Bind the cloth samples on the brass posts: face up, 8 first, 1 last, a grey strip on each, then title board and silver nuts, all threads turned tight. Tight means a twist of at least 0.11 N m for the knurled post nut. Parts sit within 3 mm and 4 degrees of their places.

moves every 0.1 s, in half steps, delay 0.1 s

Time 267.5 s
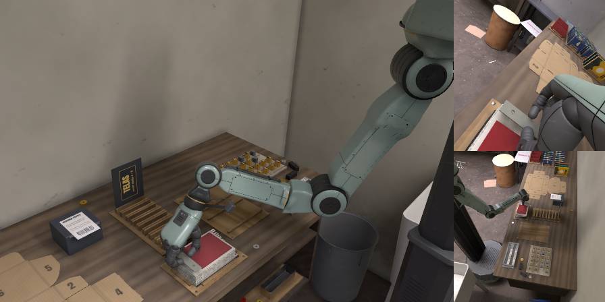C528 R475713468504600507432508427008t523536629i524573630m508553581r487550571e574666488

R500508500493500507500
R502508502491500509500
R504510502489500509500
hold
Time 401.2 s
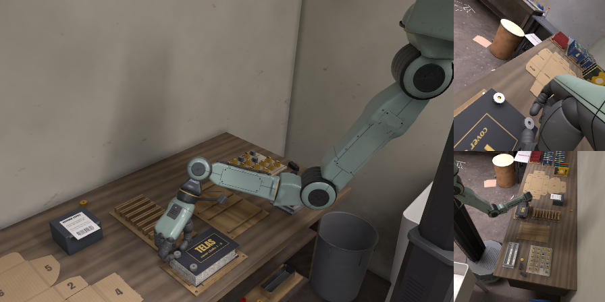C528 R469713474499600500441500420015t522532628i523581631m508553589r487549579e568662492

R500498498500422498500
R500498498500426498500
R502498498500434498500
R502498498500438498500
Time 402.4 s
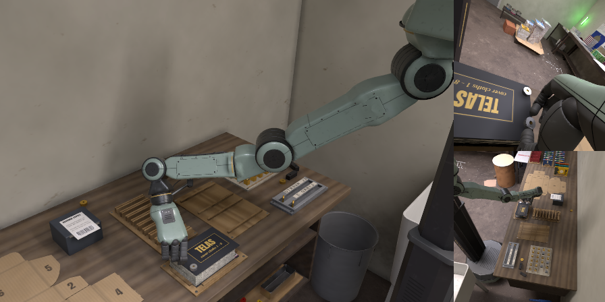C528 R469714473500600500538500407015t522532628i523580631m508553589r487549579e535634493

Ri501495500
Rt500503500i501495500
Rt500502500i501495500
Ri500495500
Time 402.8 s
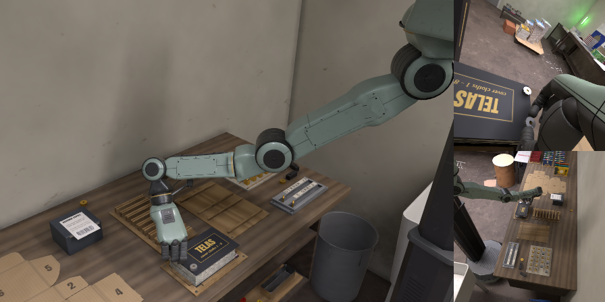C528 R469714473500600500538500407009t523536629i524575631m508553589r487549579e535634493

Rt500497500i500498500
Rt500501498i500497498m500500499
Rt500506497i501494496m500500496r500500497
Rt501508496i502492495
R500500500500506502500m500500496r500500496
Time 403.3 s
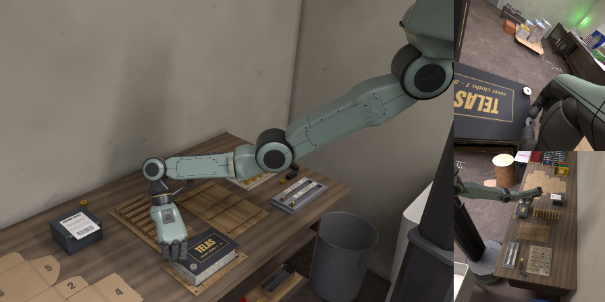C528 R469714473500600500538500407006t522537628i524572630m508553587r487549578e535634493

R500498502500524502500t501506498i501492497m500500496r500500497
R500498502500542500500t500503500i500495499m500500496r500500497
R500500502500548500500i500495498m500500496r500500497
R500500502500556500500m500500496r500500497
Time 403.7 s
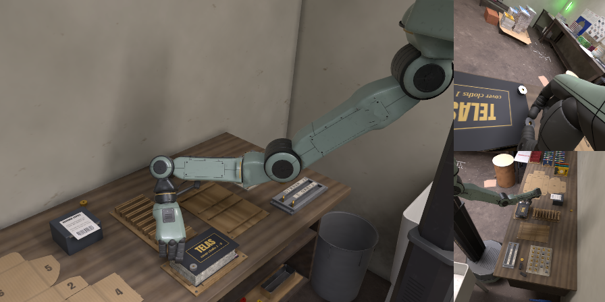C528 R469714473500600500517500401005t522537628i524571631m508553582r487549574e541642494

R500502502500564500500t500505498i501494497m500500496r500501497
R500502504500570500500t501507497i502493496m500500497r500501497
R502500504500574500500t501508497i502492496m500501497r500501497
R502500504500574502500i502491495
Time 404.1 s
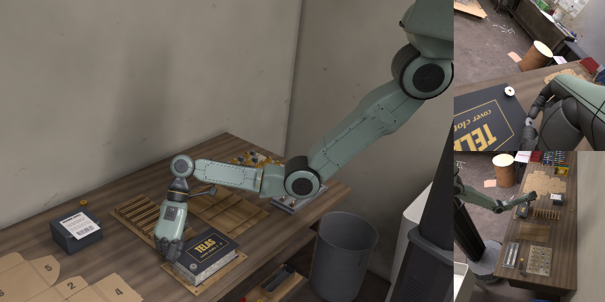C528 R469714473501600500467501405005t522538628i525571631m508553577r487550570e556655494

R502502502500574502500t501509497i501490495r500501498
R502502502500572500500r499502499
R504502502500570500500
R504502502500568502500
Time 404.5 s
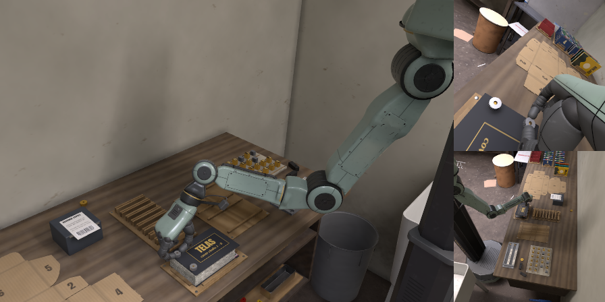C528 R469714474501600500422500437005t522538628i524571631m508554576r486551568e572665491

R504502502502564500500
R502502500502562500500
R502502500502560500500
R504502500502558500500
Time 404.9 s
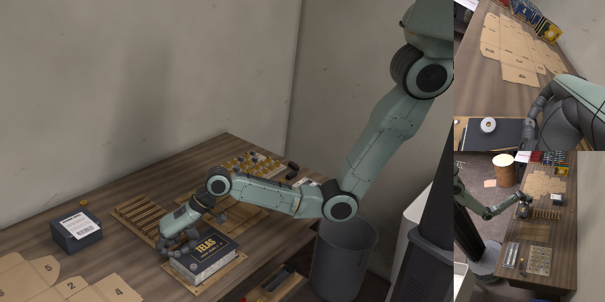C528 R469714474500600499402500481005t522539628i524571631m508554576r486552568e582669487

R504502500502560500500
R504502500502562500500
R504502500502560498500
R504502500500562498500
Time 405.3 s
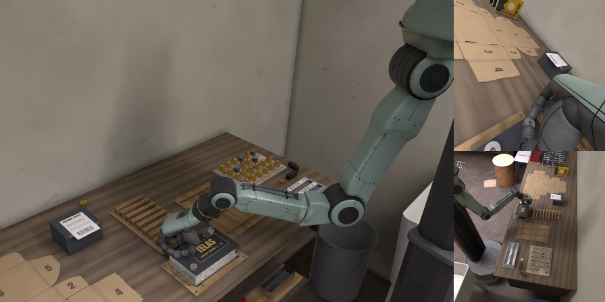C528 R470714474499600499404500527005t522539628i524571631m508554576r486552568e585670483

R504502498500566498500
R504502498502568498500
R504502498502572498500
R502502498500574500500
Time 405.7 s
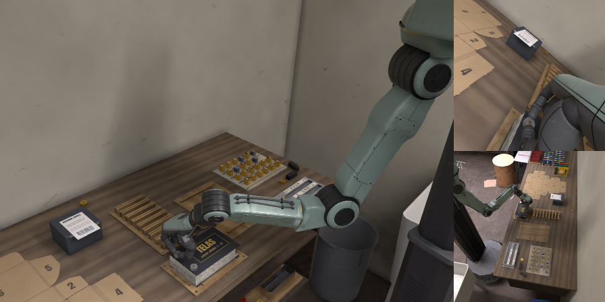C528 R470714474500600500429500570005t523539628i524571631m508554576r486552568e579667478

R502502498500574500500
R502500496500576498500
R502500496500578498500
R502500496500576498500
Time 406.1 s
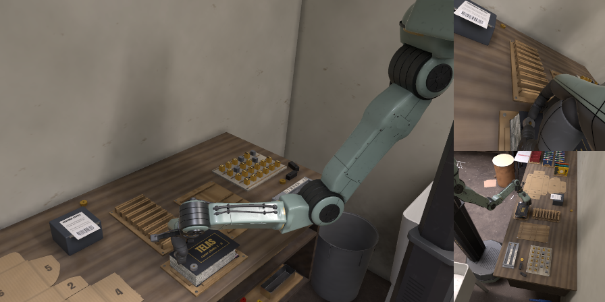C528 R471714474499600500479500598005t523539628i524571631m508554576r486552568e566660471

R500500496500572498500
R500500498500564498500
R500500498500538500500
hold
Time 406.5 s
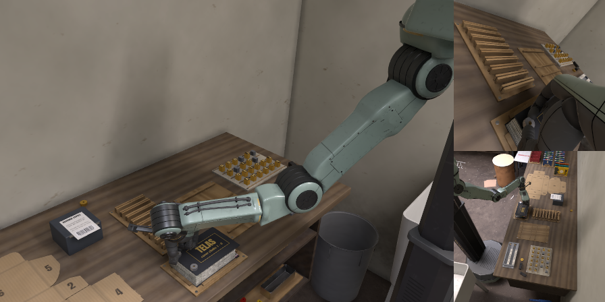C528 R471714474500600500529500596005t523539628i524571631m508554576r486552568e549647467

hold
hold
R500500500t500504498i501495497
R500500500500496500500t499500500i500499500
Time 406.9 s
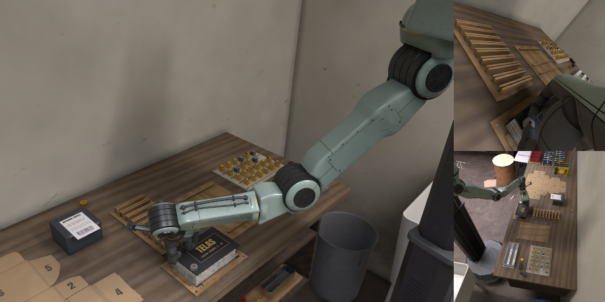C528 R471714473500600500530500595005t523539628i524571631m508554576r486552568e548645466

R500498500500494500500t500499500i500501500
R500496500500494500500t500499500
R500496500500496500500t500499500i500501500
R500496500500492500500t500499500i500501500
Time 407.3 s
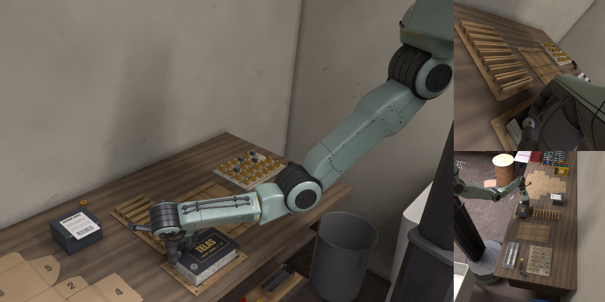C528 R471714473500600500527500596007t522537628i524573631m508554576r486552568e549646466

R500496502500468500500t500495500i499505499m500500501r500500501
R500498502500442500500t500495501i499507499m500499506r500498505
R502500502500430500500t500497500m500500507r501497508
R502500502500424500500m500500507r501497508
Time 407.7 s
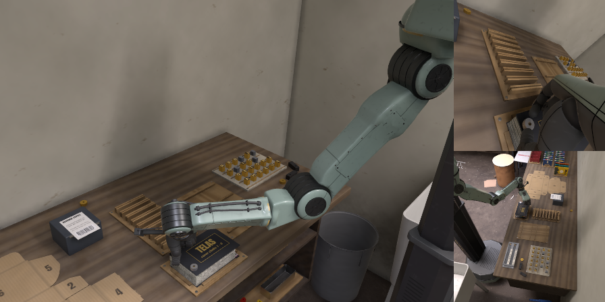C528 R470713474500600500497500600014t522533629i523579631m508553579r486551571e556653468

R500502504500420502500m500500507r500499506
R498502504500420502500m500499506r500500504
R498500502500424502500m500499505
R498500502500426502500
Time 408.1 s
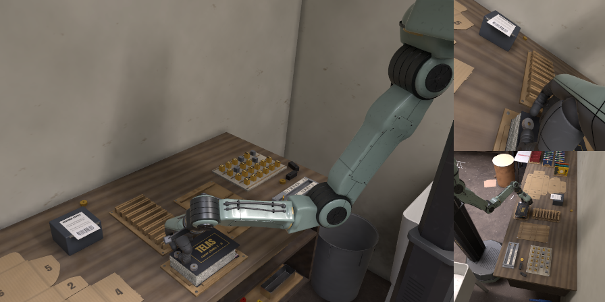C528 R470713474501600500447500585015t522533628i523580631m508553587r486549578e572664474

R498500502500430502500
R498500502498434502500
R498500502498436500500
R498500500498436500500
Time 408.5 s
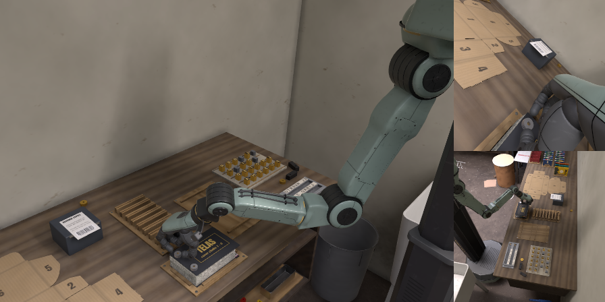C528 R470713474500600500408500540014t522533628i523580631m508552590r487549579e582669480

R498502500498438502500
R498500500498440502500
R498500500498440500500
R496500500498440500500
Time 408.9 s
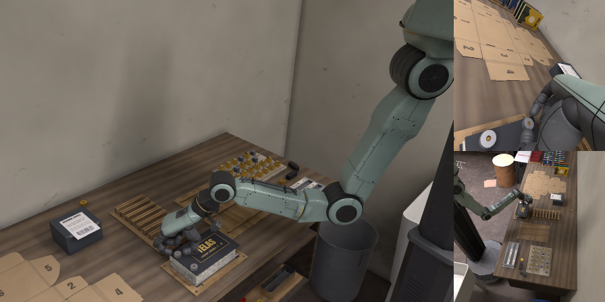C528 R470713474500600500400500500014t522533628i523580631m508552590r487549579e584670484

R496502500498438500500
R498500500500436500500
R498500500500434500500
R498500498498432500500
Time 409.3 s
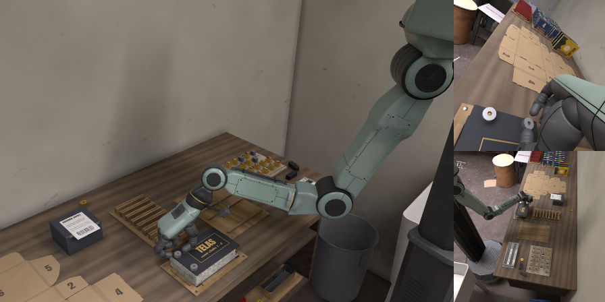C528 R469713474500600501411500454014t522533628i523580631m508552590r487549579e579668488

R498500498498428498500
R498500498500424498500
R498498498500422498500
R500498498498422498500
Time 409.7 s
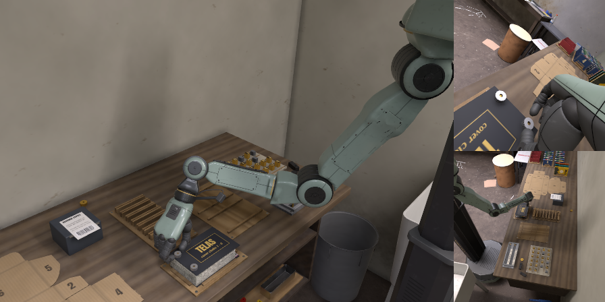C528 R469713474499600501448500415014t522533628i523580631m508552590r487549579e566661492

R500498498498426498500
R502498498500432498500
R502498498500436500500
R502500498500442500500
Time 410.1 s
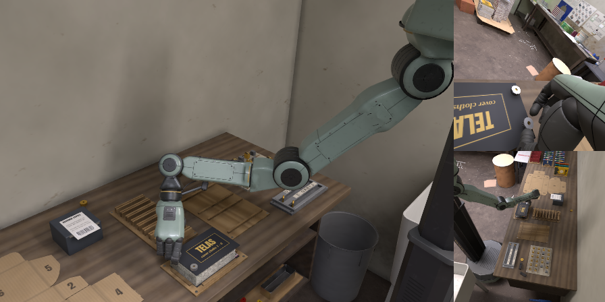C528 R469713473500600500502500400014t522533628i523580631m508552590r487549579e548648494

R500504498502454498500
R500506498502468498500
R500502500
R502500500500496500500
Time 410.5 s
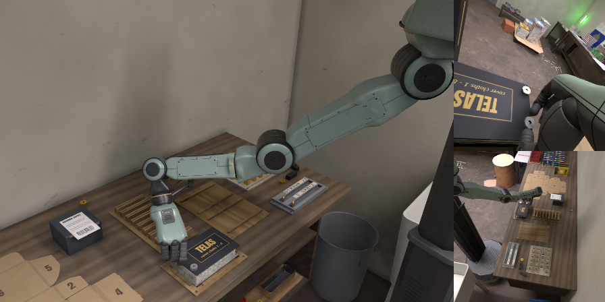C528 R469714473500600500538500407014t522533628i523580631m508552590r487549579e535635493

hold
hold
Rt500503500i500497500
Rt500505500i501495500
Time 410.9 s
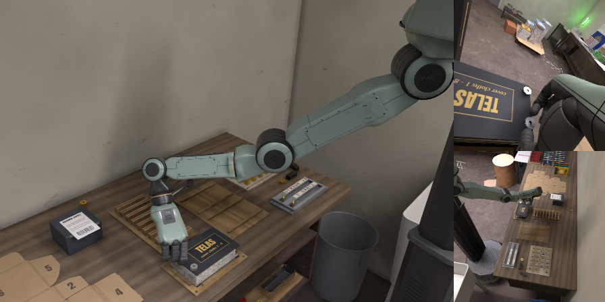C528 R469714473500600500538500408014t522533628i523580631m508552590r487549579e535634493

hold
Ri501495500
Rt500497500i500495500
Ri500495500
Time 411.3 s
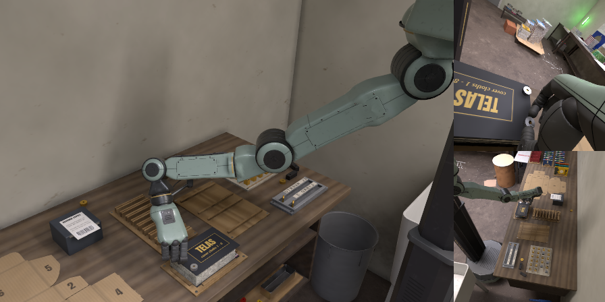C528 R469714473500600500538500408008t522537629i524575631m508552590r487549579e535634493

Ri500498500
Rt500503499i500497498m500500499
Rt501508497i501494496m500500496r500500497
Rt501511496i502491495
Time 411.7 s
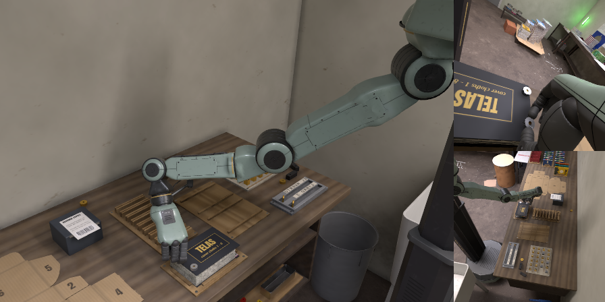C528 R469714472500600500538500408007t522536628i524572630m508552589r487549579e535634493

R500498502t501507498i501493497m500500496r500500496
Rt501507498i502492497m500500496r500500497
R500498502500510500500t501507498m500500496r500500497
R500500502500528500500t501508497i502490496m500500496r500500497
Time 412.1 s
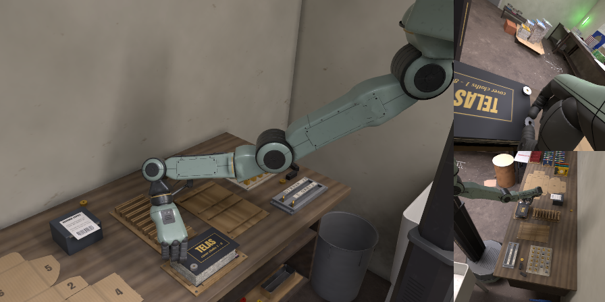C528 R469714473500600500537500407004t522538628i525571630m508552583r487549574e535634493

R500500502500542500500t501509497m500500496r500501497
R500500504500550500500i501489495m500500496r500501497
R500502504500558500500t501510496m500500497r500501497
R500502504500564502500m500501497r500501497
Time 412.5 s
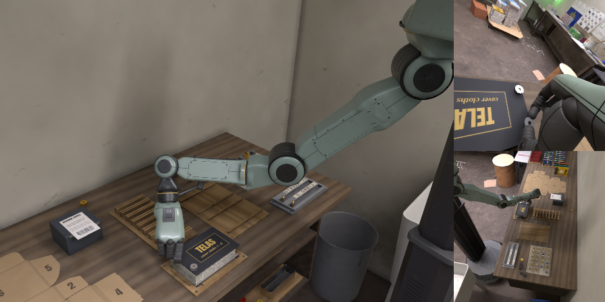C528 R469714473500600501505501400004t522538628i524571631m508552578r487550571e545645494

R502502502500570502500i502489494
R502502502500574500500
R502502502498576500500m500501499r500501499
R502502502500576502500
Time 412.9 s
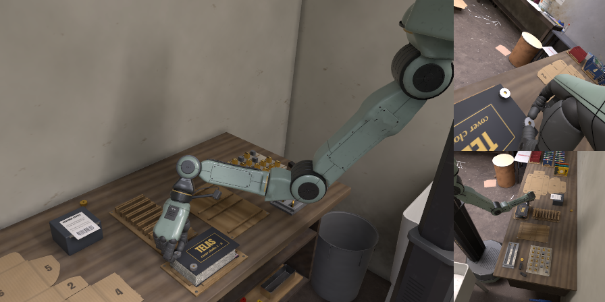C528 R469714474501600500453501411005t522538628i524571631m508553576r487551568e561658493

R504502502500572502500
R504502502500570500500
R504502502500568500500
R504502502502564502500
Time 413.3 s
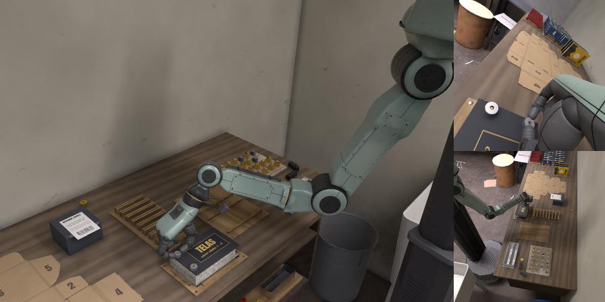C528 R469714474501600499414500449005t522538628i524571631m508554575r487552568e576666490

R504500500502562502500
R504500500502562500500
R502502500500560500500
R502502500500560500500
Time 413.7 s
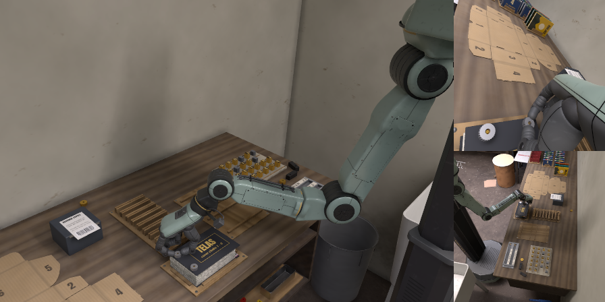C528 R469714474500600500400500493005t522538628i524571631m508554575r487552568e584669486

R504500500502560500500
R502500500502560500500
R502500498502562500500
R502500498502564500500
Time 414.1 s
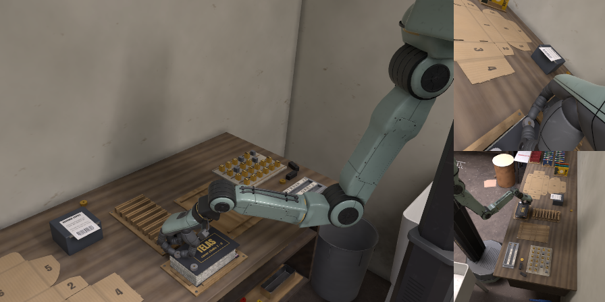C528 R470714475500600499408500538005t522538628i524571631m508554575r487552568e584669482

R502500498500568500500
R502500498500572498500
R502500498500572498500
R502500496502574498500
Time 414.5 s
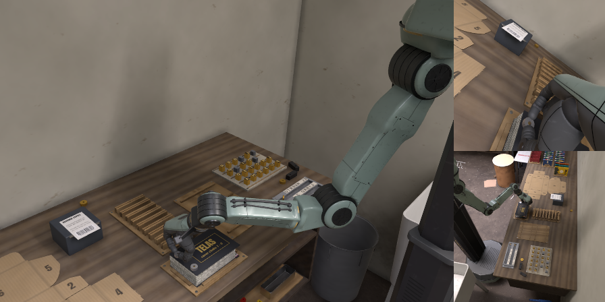C528 R470714474500600499439500579005t522538628i524571631m508554575r487552568e577666476

R500500496502578498500
R500500496500578498500
R500500496500576498500
R500500496500572498500
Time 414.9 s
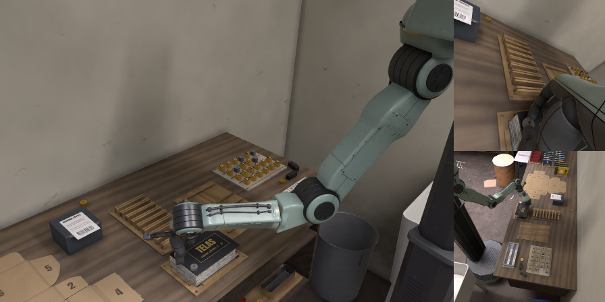C528 R471714474499600500486500599005t522538628i524571631m508554575r487552568e562657470

R500500496500564498500
R500500498498538498500
R500498500498514498500
R500498500
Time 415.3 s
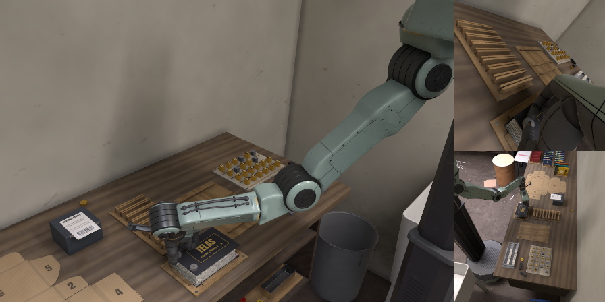C528 R471714473500600500530500595005t522538628i524571631m508554575r487552568e548646466

hold
R500500500500498500500t501507497i502491495
R500500500500496500500t500502499i500497498
R500500500500496500500t500499500i500501500
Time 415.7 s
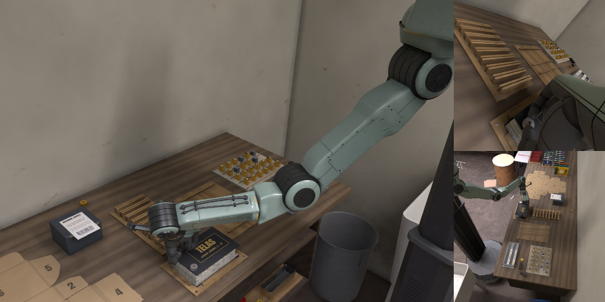C528 R471714473500600500530500595005t522538628i524571631m508554575r487552568e548645466

R500498500500496500500
R500496500500496500500t500499500i500501500
R500496500500496500500t500499500i500501500
R500496500500490500500t500497500i500503500
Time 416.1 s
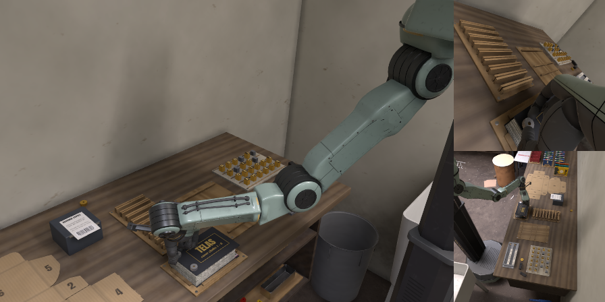C528 R471714473500600500527500596007t522537628i524572631m508554575r487552568e549646467

R500496500500468500500t500494500i499508499m500499504r500499503
R500498502500444500500t500495500m500498508r500499506
R502500504500430500500t500498500m500499510r500499506
R502500504500424500500t500501500i500501500m500499508r500499507
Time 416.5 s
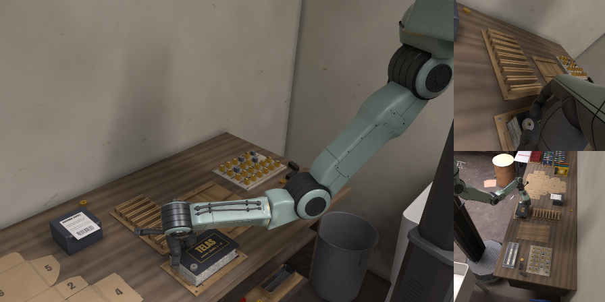C528 R470713474500600500497500600016t522531628i523580630m508552581r487551572e556653468

R500502502500420502500m500500506r500499506
R498502502500420502500r500498505
R498500502500422502500
R498500502500426502500
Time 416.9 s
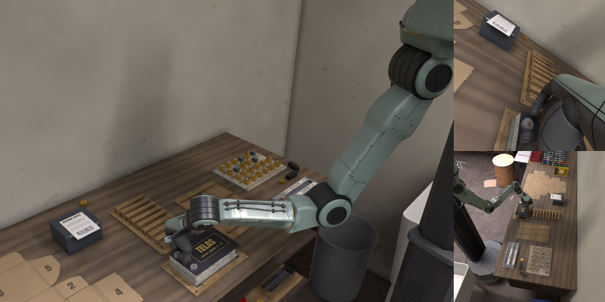C528 R470713474501600500441500581015t522532628i523580630m508552589r487549579e572664474

R498500502500430502500m500500501
R498500502498434502500
R498502502498436502500
R498502500498438500500
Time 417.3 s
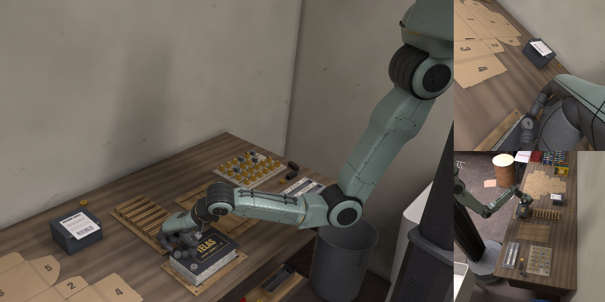C528 R470713474500600500408500540014t522532628i523580630m508552589r487548579e582669480

R498500500498438500500
R496500500498438502500
R498500500498440502500
R498500500498440500500
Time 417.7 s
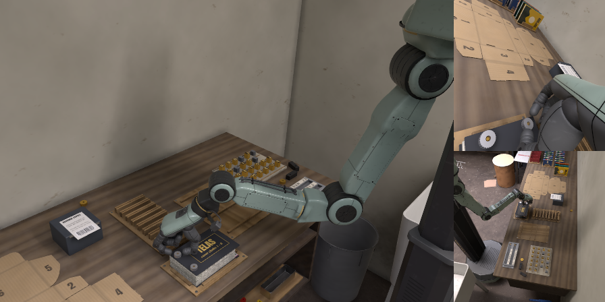C528 R469713474500600500400500494014t522533628i523580630m508552590r487548579e584670484

R498500500498438500500
R496500500498438500500
R498502498500436498500
R498500498500432498500
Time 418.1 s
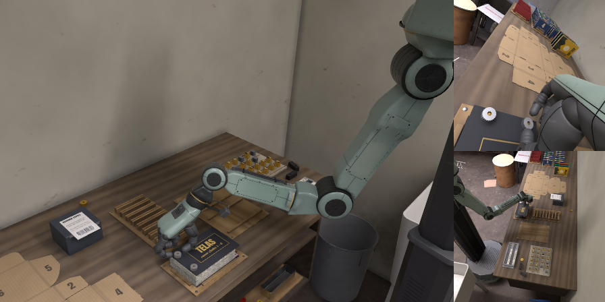C528 R469713474500600500414500449014t522533628i523580630m508552590r487548579e579668488

R498500498498428500500
R498498498498424500500
R500498500500422498500
R500500498500422498500
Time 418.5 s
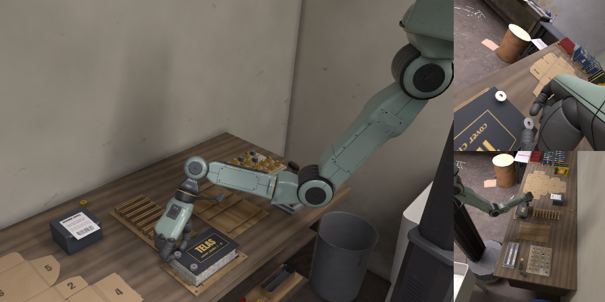C528 R469713473499600500454500411014t522533628i523580630m508552590r487548579e566661492

R500500498500424498500
R500498498500430498500
R500498498500436498500
R502500498500444498500
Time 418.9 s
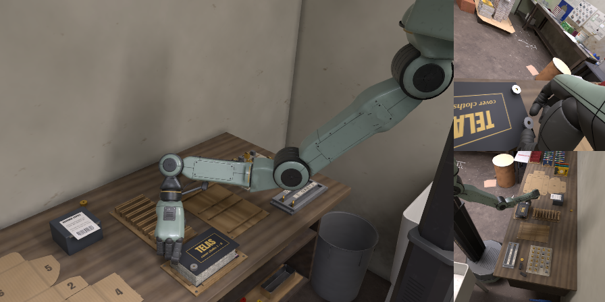C528 R469713473499600500508500400014t522533628i523580630m508552590r487548579e548648494

R502502498500454500500
R502504498500468500500
hold
R500500500
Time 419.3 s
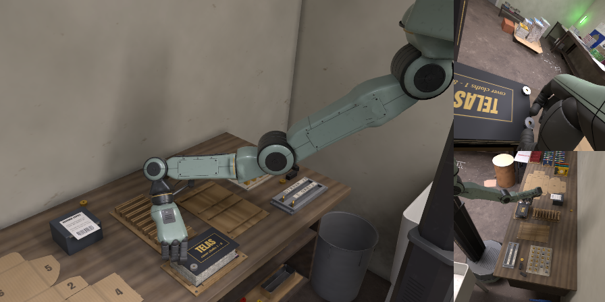C528 R469714473500600500537500407014t522533628i523580630m508552590r487548579e536636493

R500500500500500500500
R500500500
hold
Rt500503500i500497500
Rt500505500i500495500
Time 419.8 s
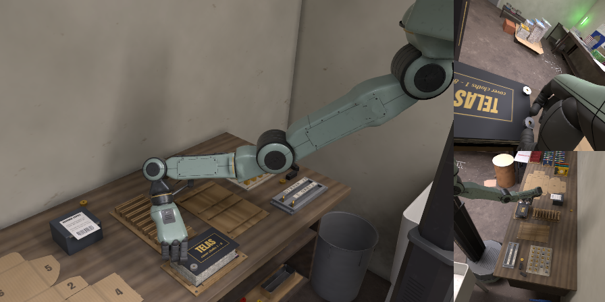C528 R469714473500600500538500407014t522533628i523580630m508552590r487548579e535635493

hold
Ri501495500
Ri501495500
Rt500496500i501495500
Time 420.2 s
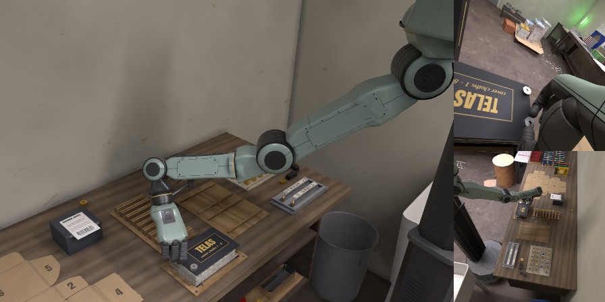C528 R469714473500600500537500407008t522537629i524575630m508552590r487548579e536635493

Rt500498500i500499500
Rt501503499i501496498m500500498r500500498
R500500502t501508497i501493496m500499496r500500496
Rt501508497
